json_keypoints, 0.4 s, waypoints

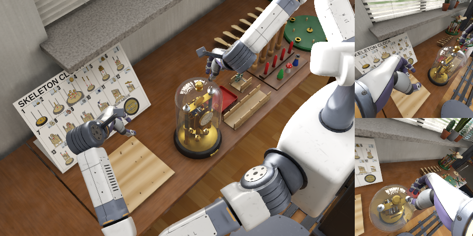R 471 -27 365, 18 19 -97, 71 -71 0, 13, tips 15 33 124, 24 61 125, 6 61 125, -10 41 66, -21 39 60. L 504 295 364, -24 -52 -82, -91 42 0, 21, tips 16 -22 124, 15 -72 126, 6 -43 74, -10 -40 66, -21 -39 59. Base. Camera -87 645 1322, 43 -40 -81, -70 -71 -2
{"right": {"points": [448.8, -49.5, 480.9, 458.9, -15.3, 365.1, 482.5, -38.9, 365.0], "thumb": [14.8, 32.6, 124.0], "index": [23.9, 60.9, 125.1], "middle": [6.3, 61.1, 125.2], "ring": [-10.1, 40.7, 65.6], "little": [-21.4, 39.0, 59.8]}, "left": {"points": [533.6, 357.9, 461.7, 485.6, 303.8, 363.7, 522.9, 286.6, 363.6], "thumb": [15.6, -21.8, 124.5], "index": [15.5, -72.4, 125.7], "middle": [6.2, -43.3, 74.2], "ring": [-10.1, -39.9, 65.7], "little": [-21.5, -39.3, 59.4]}, "base": [0.0, 0.0, 0.000]}

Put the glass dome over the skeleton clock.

{"right": {"points": [446.2, -50.6, 485.6, 456.3, -16.4, 369.8, 479.8, -39.9, 369.7], "thumb": [15.5, 32.7, 124.3], "index": [24.0, 61.1, 125.2], "middle": [6.3, 60.8, 125.3], "ring": [-10.2, 40.7, 65.7], "little": [-21.1, 39.1, 59.9]}, "left": {"points": [533.6, 357.9, 461.7, 485.6, 303.8, 363.8, 522.9, 286.6, 363.6], "thumb": [15.9, -21.7, 124.5], "index": [15.4, -72.2, 125.7], "middle": [6.1, -43.5, 73.8], "ring": [-10.1, -40.0, 65.8], "little": [-21.3, -39.3, 59.1]}}
